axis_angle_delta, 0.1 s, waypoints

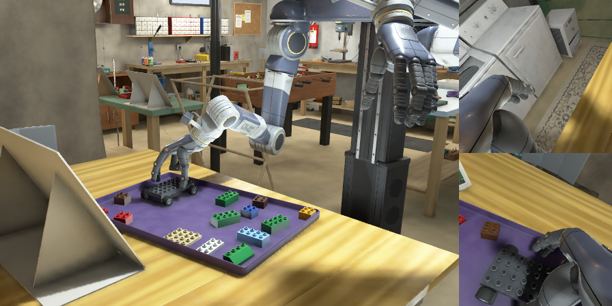R 496 -190 1020, 32 10 -94, 33 -94 1, 83, tips 15 -2 124, 24 96 126, 6 96 125, -10 40 66, -22 39 60. L 406 402 1299, 15 -7 -99, -39 -92 1, 96, tips 15 12 123, 21 -106 124, 4 -106 125, -13 -107 122, -28 -104 102. Base. Camera 1008 854 1426, -54 -80 -27, -83 56 1

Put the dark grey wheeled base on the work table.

right position: 0.0 0.0 -0.6; rotation: -0.56 -0.03 0.83 0.6; gripper: 8.2; thumb: 0.0 0.1 0.0; index: 0.0 0.0 0.0; middle: 0.0 0.0 0.0; ring: 0.0 0.0 0.0; little: 0.0 0.0 0.0
left position: 0.0 0.0 0.0; rotation: 0.70 -0.71 0.07 0.1
base: 0.0 0.0 0.0
